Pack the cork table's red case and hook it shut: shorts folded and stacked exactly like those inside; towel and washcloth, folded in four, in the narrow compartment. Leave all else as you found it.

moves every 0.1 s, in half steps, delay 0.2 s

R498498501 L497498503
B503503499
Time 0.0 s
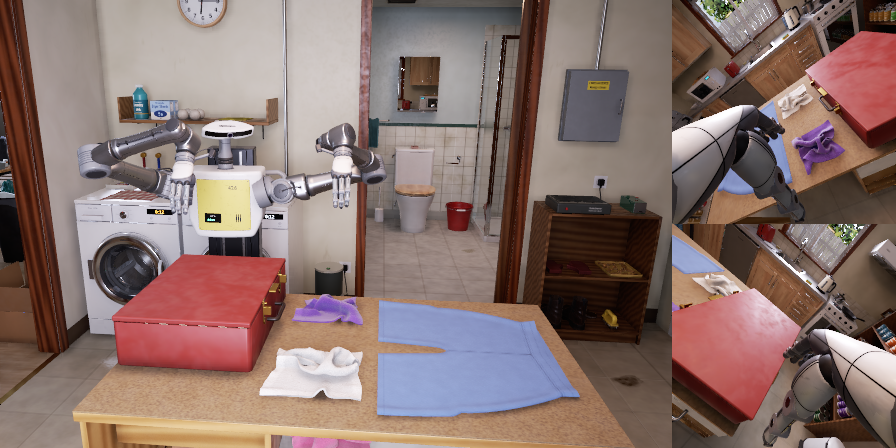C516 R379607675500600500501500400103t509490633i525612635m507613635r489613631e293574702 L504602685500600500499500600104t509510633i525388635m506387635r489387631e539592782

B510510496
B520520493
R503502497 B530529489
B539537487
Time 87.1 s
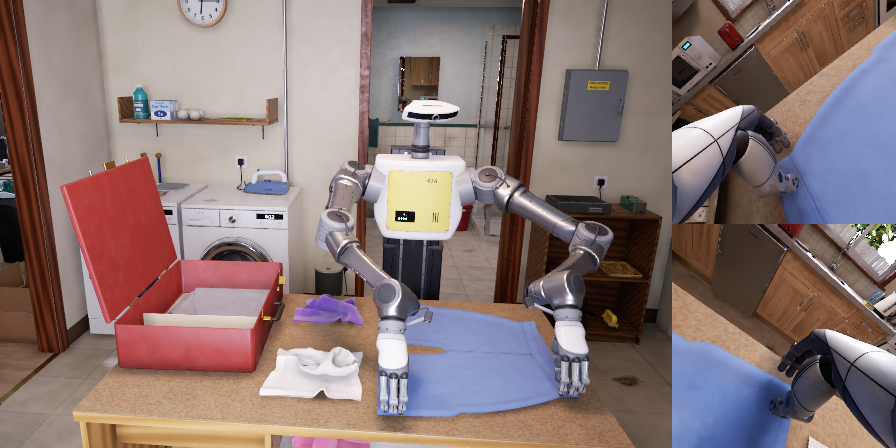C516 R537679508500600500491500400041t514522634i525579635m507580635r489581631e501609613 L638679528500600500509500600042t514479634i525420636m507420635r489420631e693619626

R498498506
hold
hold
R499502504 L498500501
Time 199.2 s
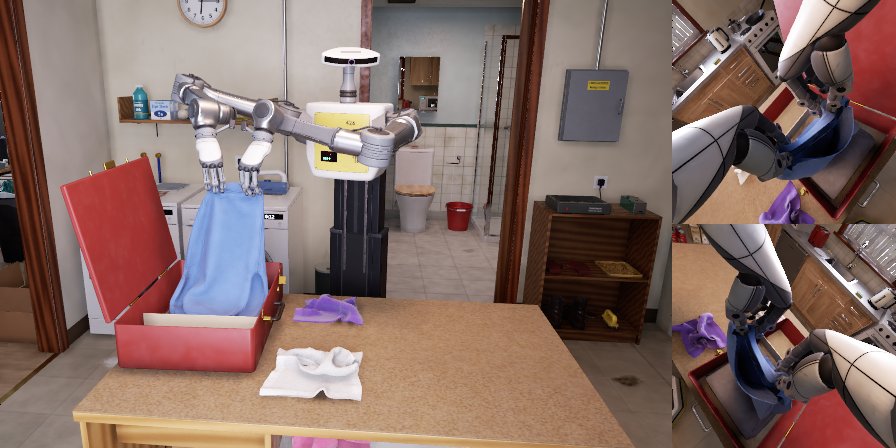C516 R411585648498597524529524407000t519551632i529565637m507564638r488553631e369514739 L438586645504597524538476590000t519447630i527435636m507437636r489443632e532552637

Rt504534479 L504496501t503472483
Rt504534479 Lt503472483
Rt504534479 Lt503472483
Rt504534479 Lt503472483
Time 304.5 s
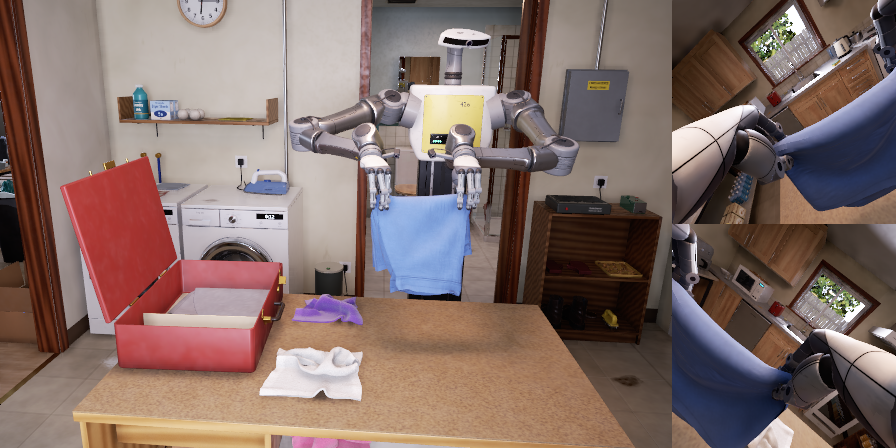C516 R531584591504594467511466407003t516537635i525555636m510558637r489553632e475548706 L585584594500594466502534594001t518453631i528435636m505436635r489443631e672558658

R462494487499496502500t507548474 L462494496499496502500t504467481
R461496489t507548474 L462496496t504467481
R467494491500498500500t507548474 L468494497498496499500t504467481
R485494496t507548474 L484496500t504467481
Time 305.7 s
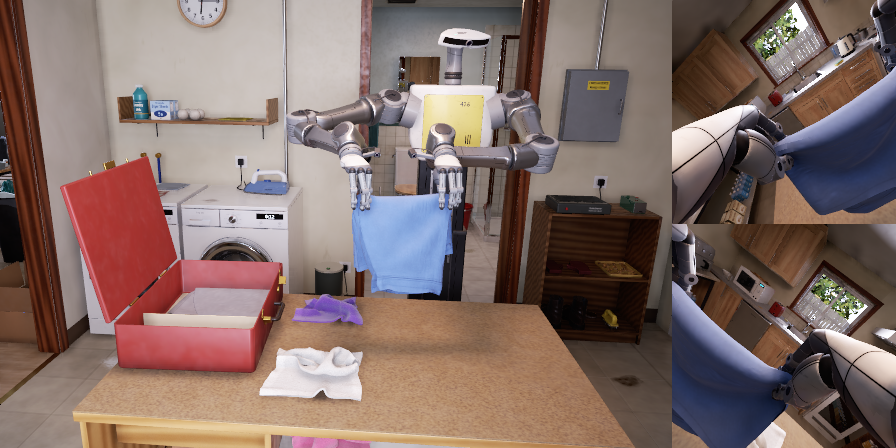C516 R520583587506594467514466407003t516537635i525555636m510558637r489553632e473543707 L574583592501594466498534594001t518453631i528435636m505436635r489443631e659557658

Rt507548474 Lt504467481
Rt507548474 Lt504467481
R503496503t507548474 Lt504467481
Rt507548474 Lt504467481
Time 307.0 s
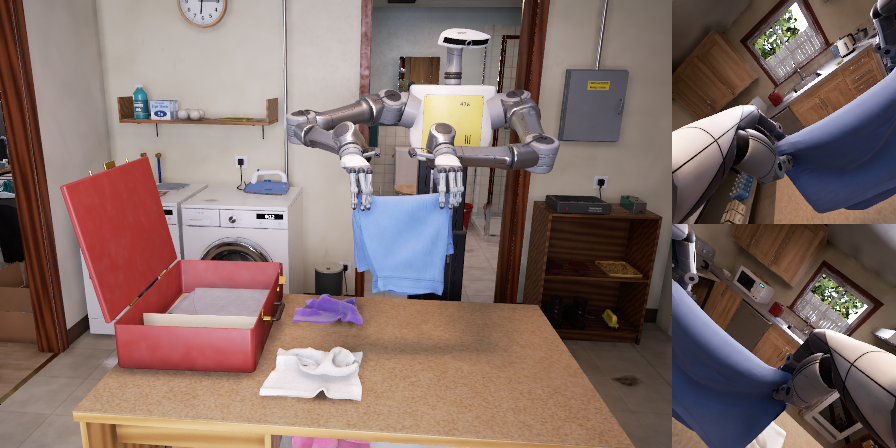C516 R520583587506594467514466407003t516537635i525555636m510558637r489553632e473543707 L575583592501594466498534594001t518453631i528435636m505436635r489443631e660557658

Rt507548474 Lt504467481
Rt507548474 Lt504467481
Rt507548474 Lt504467481 B500499500
Rt507548474 Lt504467481 B501494499
Rt507548474 Lt504467481 B502486498
Rt507548474 Lt504467481 B504478496
Rt507548474 Lt504467481 B505471495
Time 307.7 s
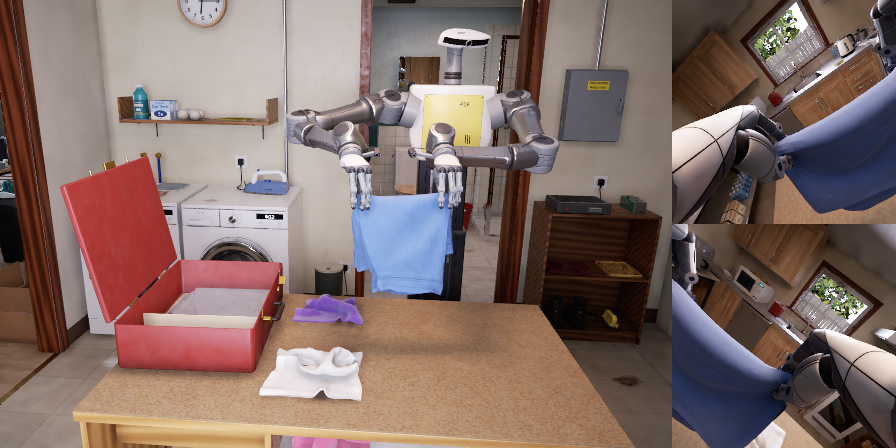C516 R519583587505594467514466407003t516537635i525555636m510558637r489553632e470543707 L573583592500594466498534594001t518453631i528435636m505436635r489443631e657557657

Rt507548474 Lt504467481 B506463493
R497498503t507548474 Lt504467481 B506456492
Rt507548474 Lt504467481 B507451491
Rt507548474 Lt504467481 B508446491
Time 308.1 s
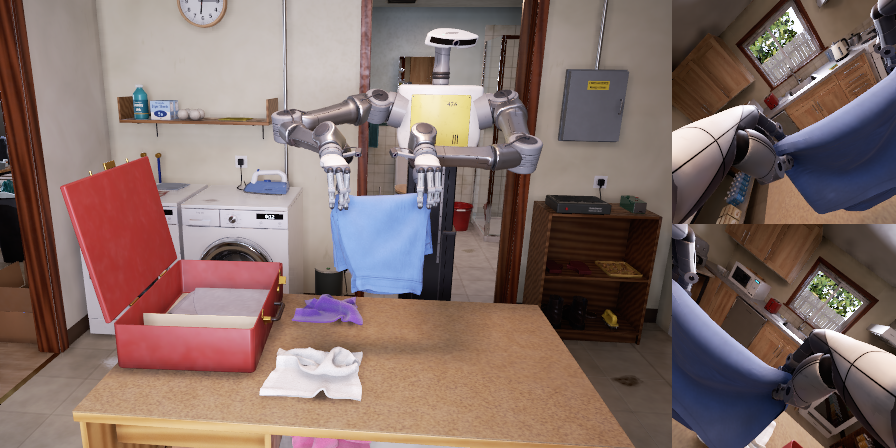C516 R500583588505594467512467407003t516537635i525555636m510558637r489553632e455543709 L554583592500594466500534594001t518453631i528435636m505436635r489443631e640557656

Rt507548474 Lt504467481 B509442490
Rt507548474 Lt504467481 B509439489
Rt507548474 Lt504467481 B510436488
Rt507548474 Lt504467481 B510435489
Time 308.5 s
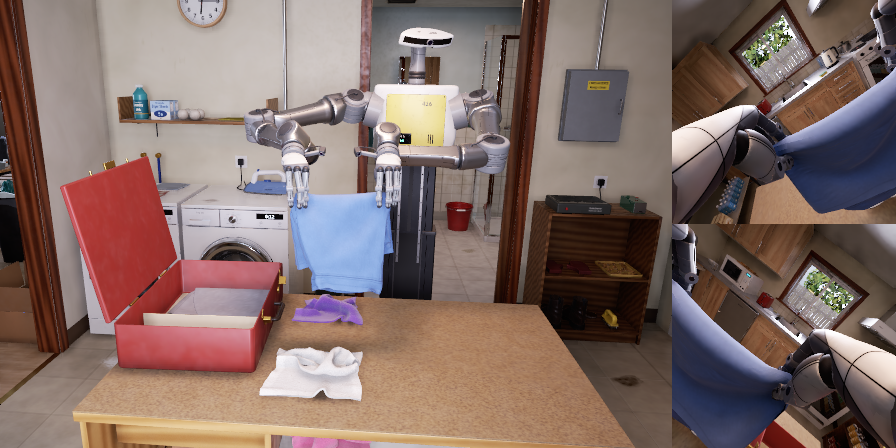C516 R471583590504594467510466406003t516537635i525555636m510558637r489553632e429543712 L525583592499594466503534594001t518453631i528435636m505436635r489443631e613557654

Rt507548474 Lt504467481 B510434489
Rt507548474 Lt504467481 B509435488
Rt507548474 Lt504467481 B509437488
Rt507548474 Lt504467481 B509440489
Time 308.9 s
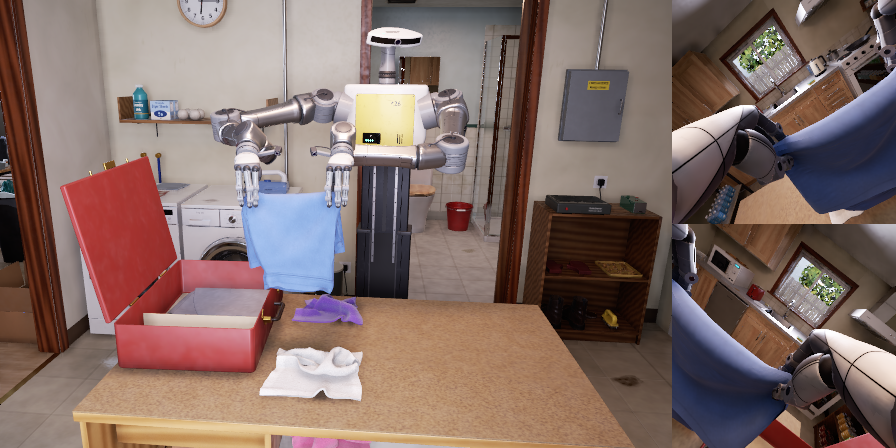C516 R437583593503594467506466406003t516537635i525555636m510558637r489553632e400543717 L492583594498594466506534594001t518453631i528435636m505436635r489443631e582557652

Rt507548474 Lt504467481 B509443490
Rt507548474 Lt504467481 B508447491
Rt507548474 Lt504467481 B507453492
Rt507548474 Lt504467481 B507459493
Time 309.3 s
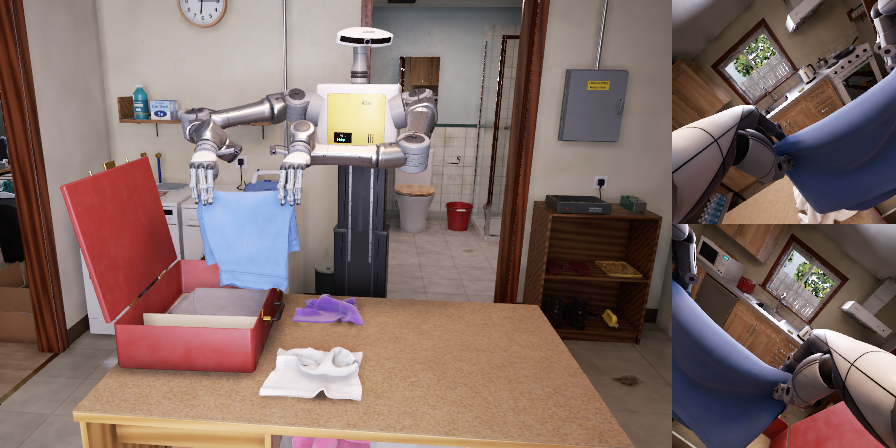C516 R408583597502594466504466406003t516537635i525555636m510558637r489553632e375543722 L463583596497594466509534594001t518453631i528435636m505436635r489443631e555557652

Rt507548474 Lt504467481 B506466494
Rt507548474 Lt504467481 B504473495
Rt507548474 Lt504467481 B503481496
Rt507548474 Lt504467481 B502489498
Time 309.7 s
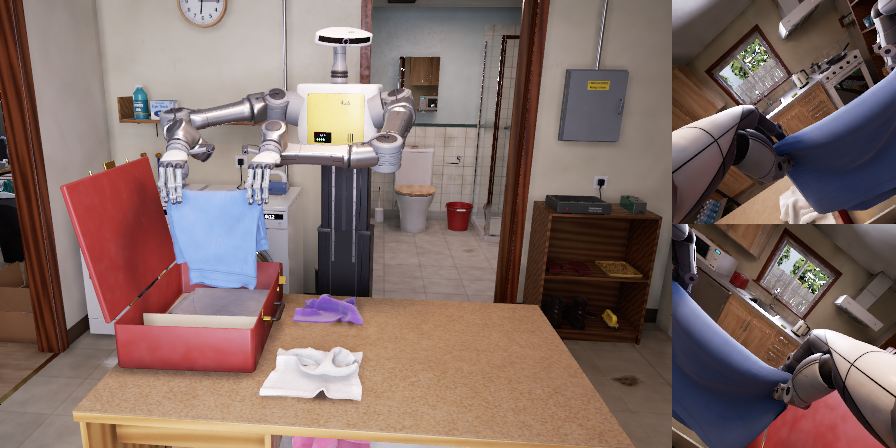C516 R392583600501594466502466406003t516537635i525555636m510558637r489553632e362543724 L446583598497594466510534593001t518453631i528435636m505436635r489443631e541557652

Rt507548474 Lt504467481
Rt507548474 Lt504467481
Rt507548474 Lt504467481
Rt507548474 Lt504467481
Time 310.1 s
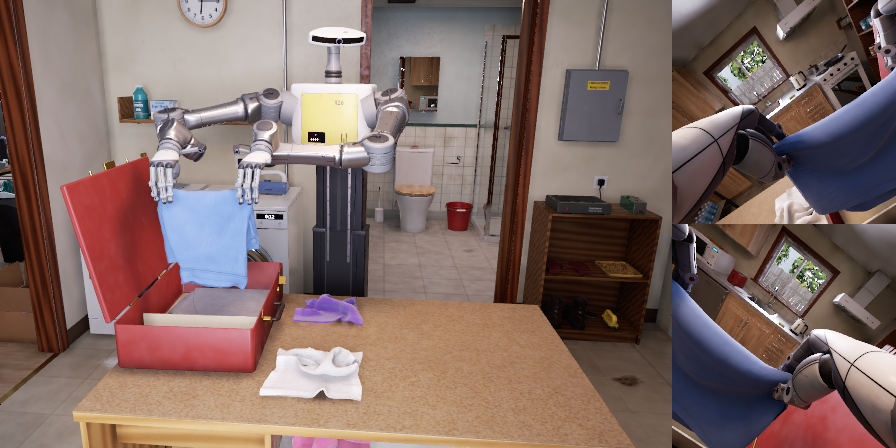C516 R387583601501594466502466406003t516537635i525555636m510558637r489553632e356543726 L441583598497594466511534593001t518453631i528435636m505436635r489443631e535557652

Rt507548474 Lt504467481
Rt507548474 Lt504467481
Rt507548474 Lt504467481
Rt507548474 Lt504467481
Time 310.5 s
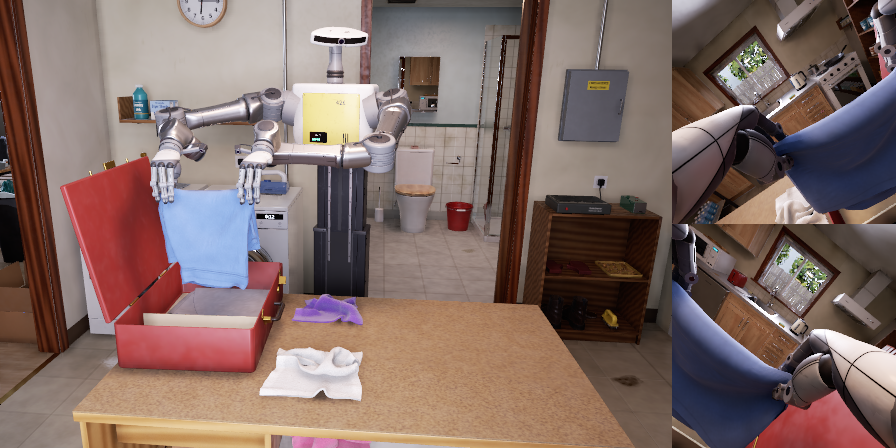C516 R387583601501594466502466406003t516537635i525555636m510558637r489553632e356543726 L441583598496594466511534593001t518453631i528435636m505436635r489443631e534557652

Rt507548474 Lt504467481
Rt507548474 Lt504467481
Rt507548474 Lt504467481
Rt507548474 Lt504467481
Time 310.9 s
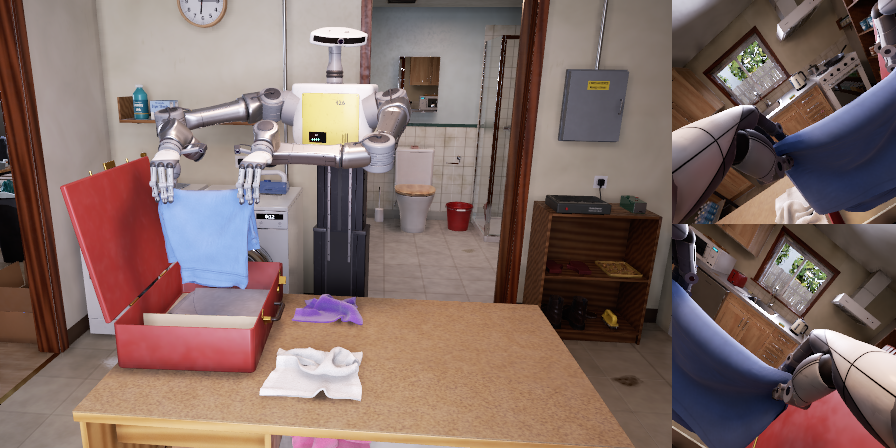C516 R387583601501594466502466406003t516537635i525555636m510558637r489553632e356543726 L442583598496594466510534593001t518453631i528435636m505436635r489443631e535557652

Rt507548474 Lt504467481
Rt507548474 Lt504467481
Rt507548474 Lt504467481
Rt507548474 Lt504467481
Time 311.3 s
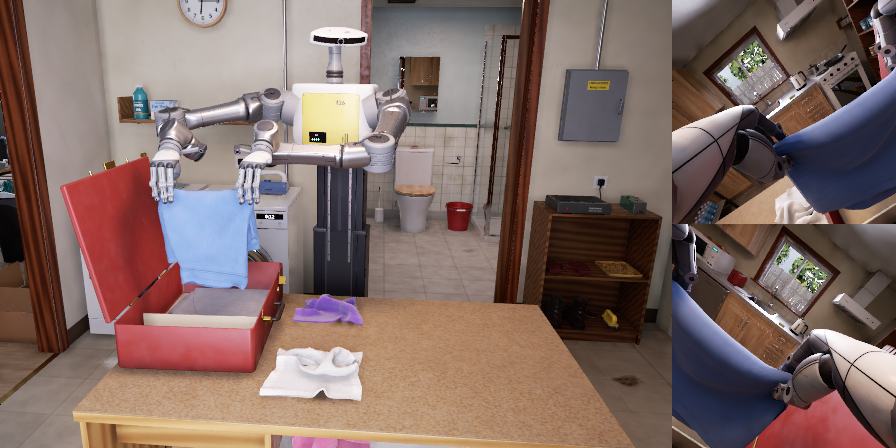C516 R387583601501594466502466406003t516537635i525555636m510558637r489553632e356543726 L442583598496594466511534593001t518453631i528435636m505436635r489443631e535557652

Rt507548474 Lt504467481
Rt507548474 Lt504467481
Rt507548474 Lt504467481
R503498503t507548474 L503498503t504467481
R503510505t507548474 L504510507t504467481
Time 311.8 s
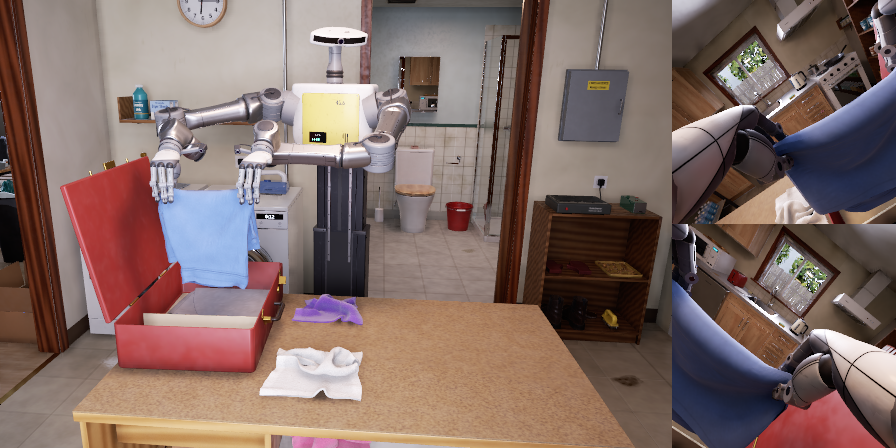C516 R387583601501594466502466406003t516537635i525555636m510558637r489553632e356543726 L442583598496594466511534593001t518453631i528435636m505436635r489443631e535557652

R505522505502498501500t507548474 L504524509502498501500t504467481
R505530505t507548474 L503532511t504467481
R505530505502496501500t507548474 L503532513502498501500t504467481
R504532507t507548474 L505532514502498499500t504467481
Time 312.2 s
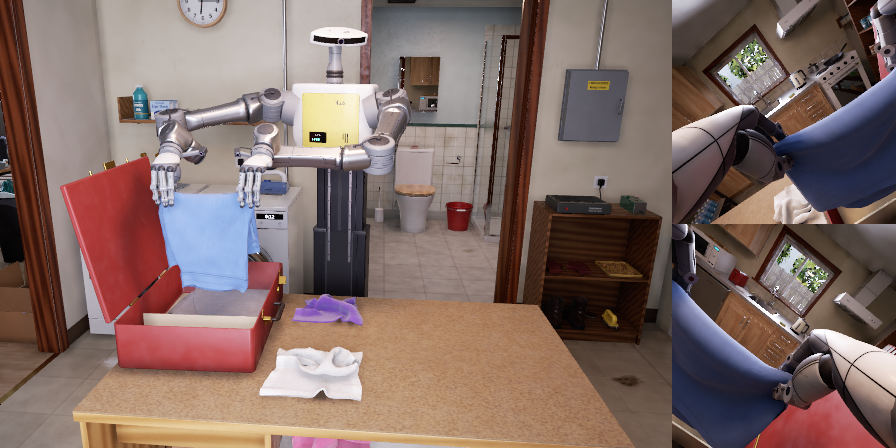C516 R387587601501594467503467406003t516537635i525555636m510558637r489553632e356545726 L442587599497594467509533594001t518453631i528435636m505436635r489443631e534559653

R504530507502498501500t507548474 L505532514502498499500t504467481
R504532507502498501500t507548474 L505532514502498501500t504467481
R503532505502498501500t507548474 L503532511502498501500t504467481e496512507
R503532505501498502500t507548474 L504534509t504467481
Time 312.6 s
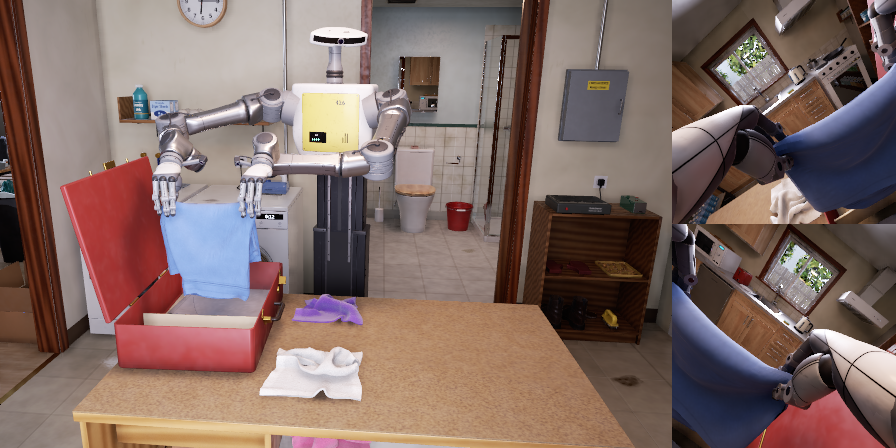C516 R388594602502595468504468405003t516537635i525555636m510558637r489553632e357549726 L442594602497595468508532594001t518453631i528435636m505436635r489443631e534564655

R505532505t507548474 L504534507502500501500t504467481
R505534505t507548474 L505534505t504467481
R503534505500500500500t507548474 L503532505t504467481
R503534505t507548474 L503534505t504467481
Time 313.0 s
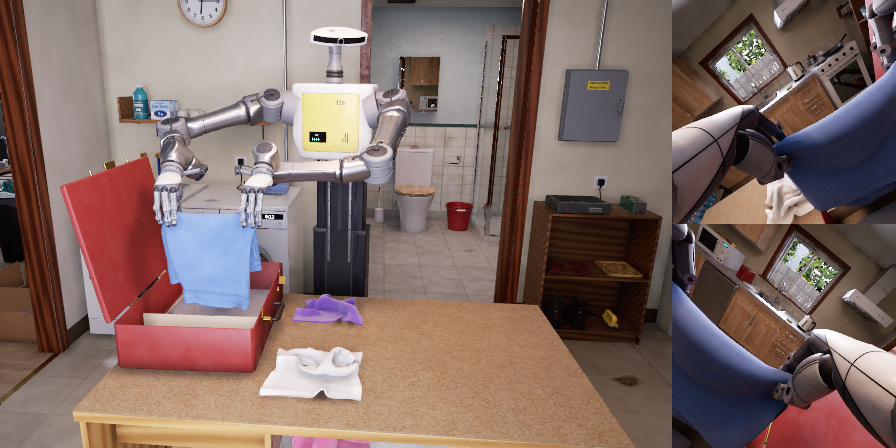C516 R388602602501595469506469405003t516537635i525555636m510558637r489553632e358553726 L442602603497595469508531595001t518453631i528435636m505436635r489443631e534567656

R502534507t507548474 L502534507t504467481
R502532507t507548474 L502532507t504467481
R502530507t507548474 L504530507t504467481e494510507
R504528507t507548474 L504528507t504467481e496508505
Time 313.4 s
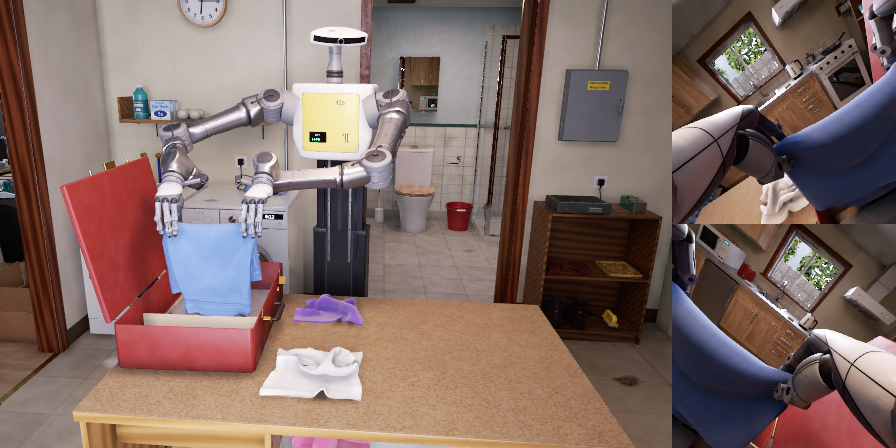C516 R388610603502595469505469405003t516537635i525555636m510558637r489553632e359558727 L442610603497595469508531595001t518453631i528435636m505436635r489443631e534571658

R504524509t507548474 L504526509t504467481e496510505
R503522513t507548474 L503522511t504467481
R503518513t507548474 L503518513t504467481
R505518514t507548474 L503518513t504467481
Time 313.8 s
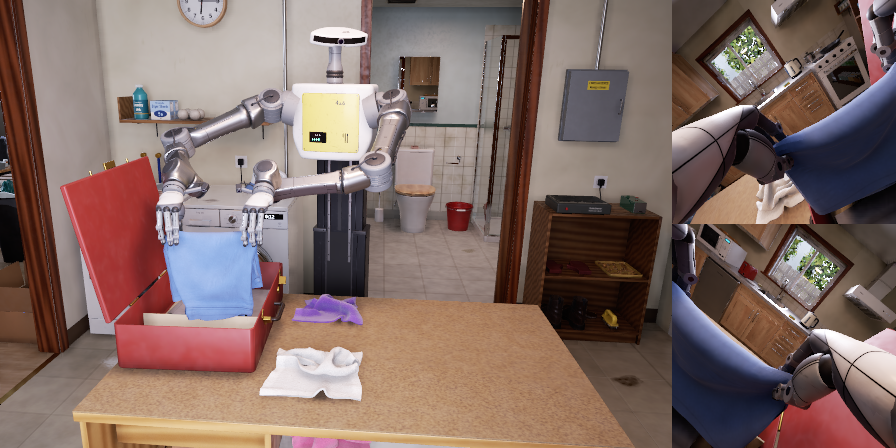C516 R388615605502595469505469405003t516537635i525555636m510558637r489553632e360562729 L442616605497595469508531595001t518453631i528435636m505436635r489443631e534573659

R505518514t507548474 L502520515t504467481
R503518513t507548474 L505520514t504467481
R502520515t507548474 L505518514t504467481
R502520515t507548474 L504518516t504467481
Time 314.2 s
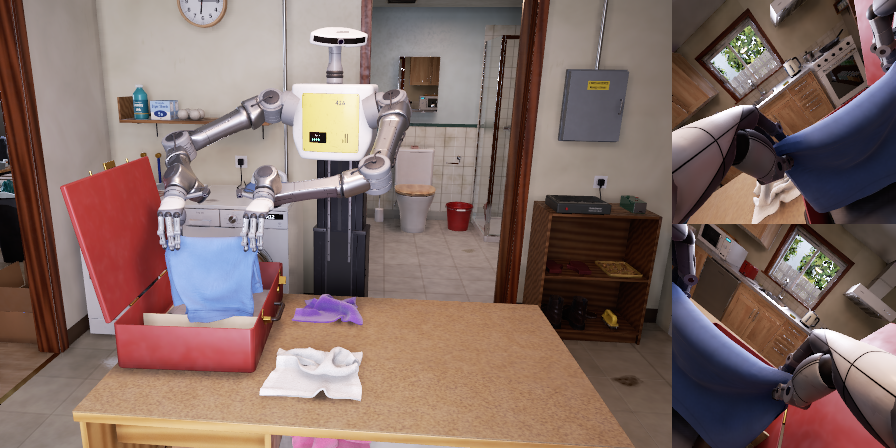C516 R388619607502595469505469405003t516537635i525555636m510558637r489553632e361565730 L442619607497595469508531595001t518453631i528435636m505436635r489443631e534575661

R504518516t507548474 L502518517t504467481
R503518518t507548474 L502520517t504467481
R503518518t507548474e501504502 L504520516t504467481
R502520517502500501500t507548474e501504502 L504518516t504467481
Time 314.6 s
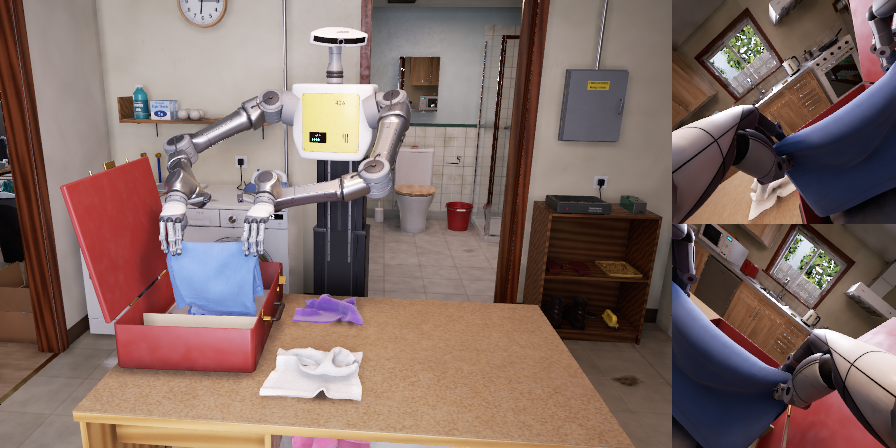C516 R388624610502595469505469405003t516537635i525555636m510558637r489553632e361569733 L442624610497595469508531595001t518453631i528435636m505436635r489443631e534579663

R502518517t507548474 L503518518502500501500t504467481
R503520518t507548474 L503520518t504467481
R503518518t507548474 L503520518t504467481e495504505
R501520519t507548474 L503518518t504467481
